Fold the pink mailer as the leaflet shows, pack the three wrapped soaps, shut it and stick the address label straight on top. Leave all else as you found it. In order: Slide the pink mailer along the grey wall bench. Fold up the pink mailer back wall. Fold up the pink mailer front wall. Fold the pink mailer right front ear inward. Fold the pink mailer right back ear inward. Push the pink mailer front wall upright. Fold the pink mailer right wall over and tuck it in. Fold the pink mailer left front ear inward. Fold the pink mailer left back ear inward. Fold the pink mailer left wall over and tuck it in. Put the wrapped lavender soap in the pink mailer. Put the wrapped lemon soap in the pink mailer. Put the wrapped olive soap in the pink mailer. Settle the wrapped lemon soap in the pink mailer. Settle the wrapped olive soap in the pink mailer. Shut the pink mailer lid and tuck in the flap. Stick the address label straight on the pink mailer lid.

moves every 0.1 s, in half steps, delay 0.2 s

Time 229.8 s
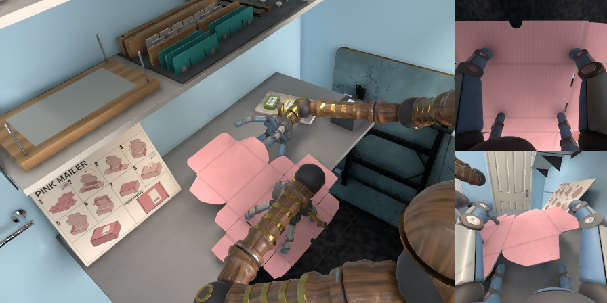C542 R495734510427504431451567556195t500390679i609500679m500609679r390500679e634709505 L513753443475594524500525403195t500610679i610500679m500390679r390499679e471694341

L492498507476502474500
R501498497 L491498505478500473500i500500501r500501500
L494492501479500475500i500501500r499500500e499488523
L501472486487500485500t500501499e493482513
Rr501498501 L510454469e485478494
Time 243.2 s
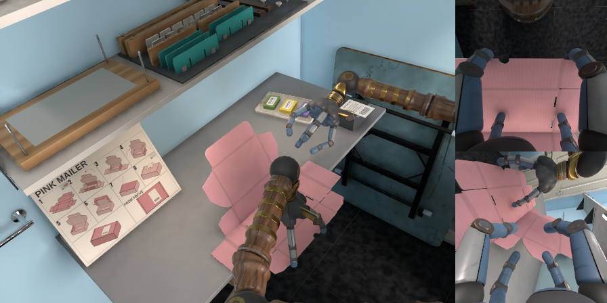C542 R539720499432537437428451549080t500450679i549500679m500550679r450500679e669696479 L518753428502600498501498400195t500609679i609500679m500391679r390500679e488682328

R482500505 L482528496r506498503 B493501496
R483500503 L485528497 B494501497
R489500501500500500500 L488528495 B496501498
R493500499 L490528494m494520505 B498501499
R496500500 L492528493480496493500m494519505
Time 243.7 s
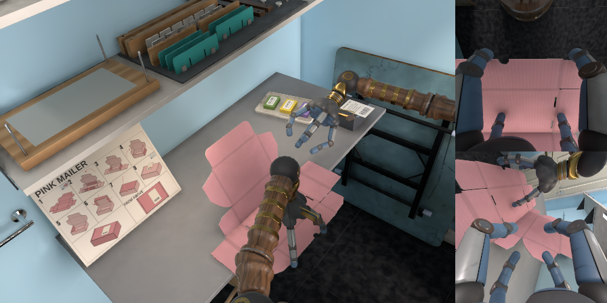C542 R539720499432538437428451549080t500450679i549500679m500550679r450500679e668694477 L518753428502600498501498400195t500609679i609500679m499391679r390500679e490682328

hold
hold
Lr506497501
Lm493518505
hold
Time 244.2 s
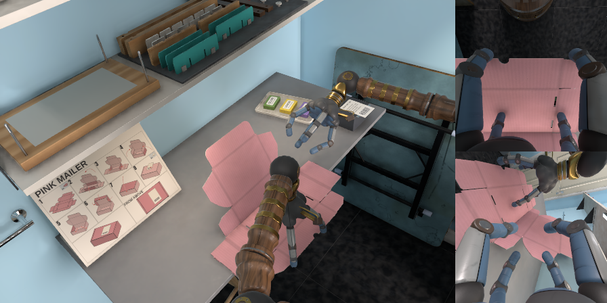C542 R539720499432538437428451549080t500450679i549500679m500550679r450500679e668694477 L517753428502600498501498400195t500609679i609500679m500392679r391500679e490682328

Lm493518505
Lm493517505
hold
Lm492517505r505497502
hold
Re498490505 L499500498500500500500m492516505r505498502
Re505476513
Re509466520 Lm498506502r502499501
Re507462521 Lm501493498r498501500
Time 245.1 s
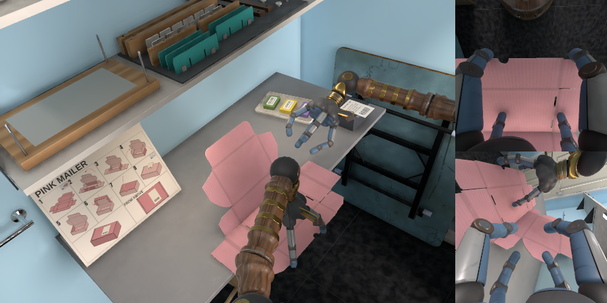C542 R538721499432538437428451549080t500450679i549500679m500550679r450500679e669692478 L517753428500600503500503400187t500609679i609500679m494403683r394498680e489682325

Re505460520 Lm502490497r497502499
Re500466516 Lm503489496r497502499
Lm504490496r497502499
Lm505492497
Lm505494498r497502499
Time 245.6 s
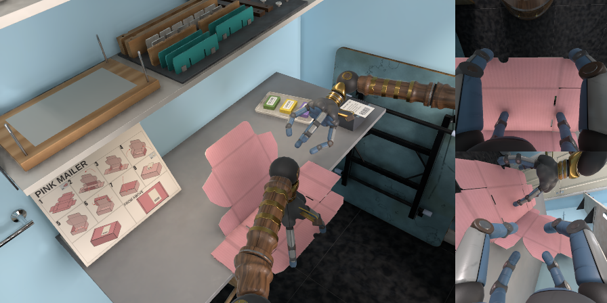C542 R539720499432538437428451549080t500450679i549500679m500550679r450500679e672684482 L517753428502600499501499400195t500609679i609500679m496394680r392499679e489682327

hold
Lm501500500
R503498494503500501500 L500502496499500498500m499502501
R512502477513494507500 L502514495491500496500m499503501
R526506460525490511500e535512492 L502526492483498494500m499503501
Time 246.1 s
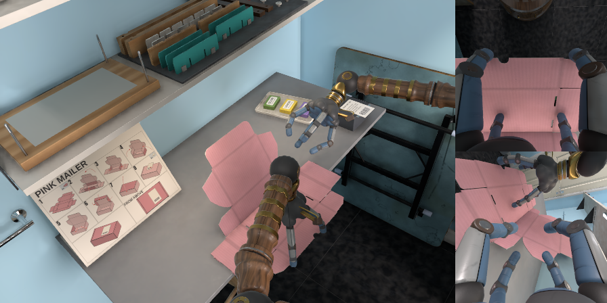C542 R539720499432538437428451549080t500450679i549500679m500550679r450500679e673684482 L517753428502600498501498400195t500609679i609500679m501388678r390500679e490682328

R532510455528490514500e547514490 L504530491484498493500m499504502
R530510456528488514500e546512488 L502530492m499506503r501502500
R528512457529488511500 Lm500508504r503504501
R530510456529488511500 Lm501510504
R531508453528486514500 Lm501510504r504504502
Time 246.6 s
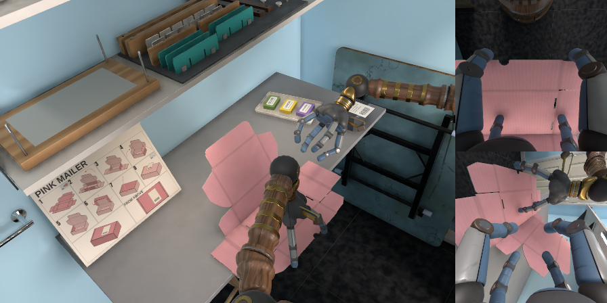C542 R546722488433545441431434529080t500450679i549500679m500550679r450500679e686687479 L518754427502600497501497400195t500609679i609500679m499385676r387498677e490682328

R531508453528486514500e543512483 Lm501511504r505504502
R529508454530488513500e544508484 Lm501512504
R530508456529488511500e544512480 Lm501512505r506503502
R531510453527488512500e542514476 Lm501513505r506503503
R531510453528488514500e544512475 Lr507503503
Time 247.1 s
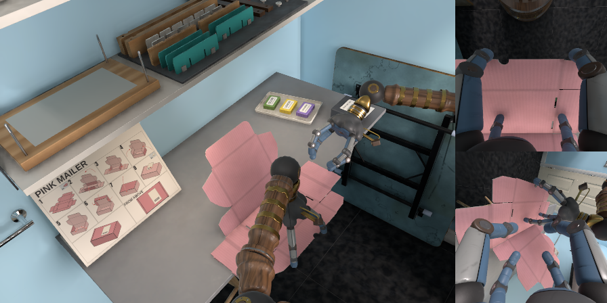C542 R555725477433552448438421500080t500450679i549500679m500550679r450500679e699692473 L518754428501600498501498400195t500609679i609500679m500386677r387500678e490682328

R531508453528488514500 Lm501514506
R528508457526488510500 Lm501515506r507503503
R517504472517492506500 Lm501516506r508503503
hold
R499500498 Lm501517506r509503503
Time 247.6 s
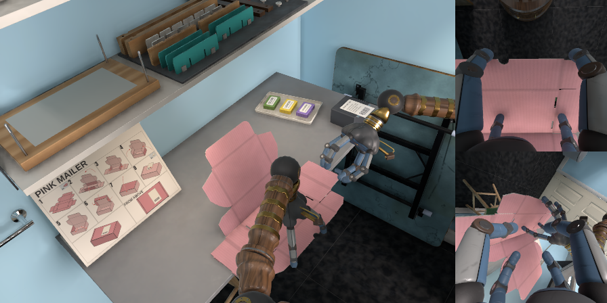C542 R563728465432557455449418473080t500450679i549500679m500550679r450500679e710695466 L518754428501600498501498400195t500609679i609500679m500387678r388500678e490682328

Lm501518506
hold
Lm500519506r509502504
hold
Lm500520506r510502504
hold
Lm500521506r511502503
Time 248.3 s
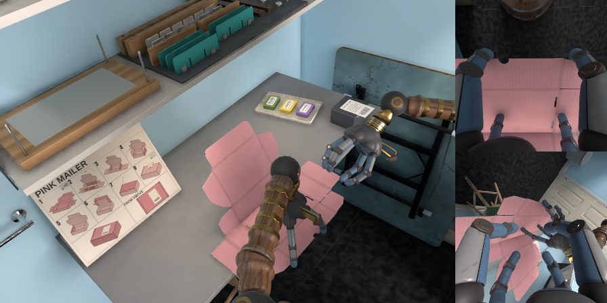C542 R563728465432557455450418473080t500450679i549500679m500550679r450500679e710695466 L518754428501600498501498400195t500609679i609500679m501388678r389501679e490682328

hold
Lm500522506r511501503
R507508480500502500500
R522524449503506501500 Lm499523507r511501504
R528538427504508503500e548528450 Lr512500504
R528540423504508503500
R512544431504510503500 Lm499524507
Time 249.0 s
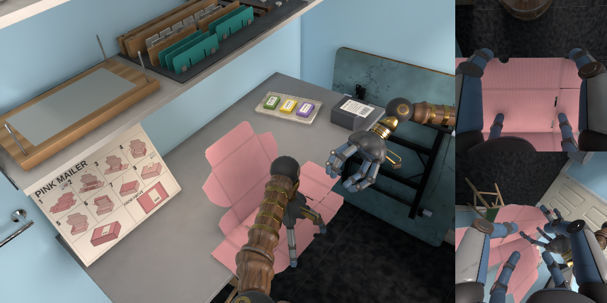C542 R567733456429557458449418473080t500450679i549500679m500550679r450500679e717699459 L517754428501600498501498400195t500609679i609500679m501388678r389501678e490682328

R486550443503514501500 Lr513500505
R462556453502514499500 Lm498526508
R444558462501516497500
R441546476501514497500 Lm498527508r514500505
R448520493 Lm498527508
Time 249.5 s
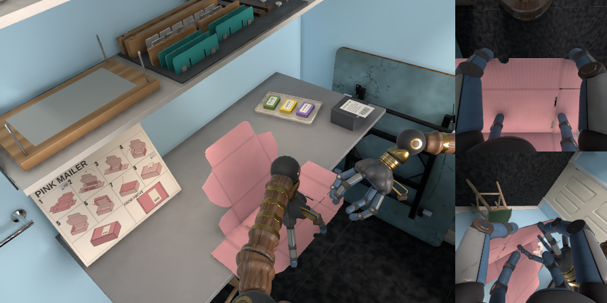C542 R561747442424557469447418478080t500450679i549500679m500550679r450500679e717710448 L518754428501600498501498400195t500609679i609500679m501388678r389501678e490682328

R454502503500502500500 Lm498528508
R455498509 Lr514499504
R464488504502500499500 Lm497528508
R482468501503500496500 Lm497529508
R493454499504500495500 Lr514498505
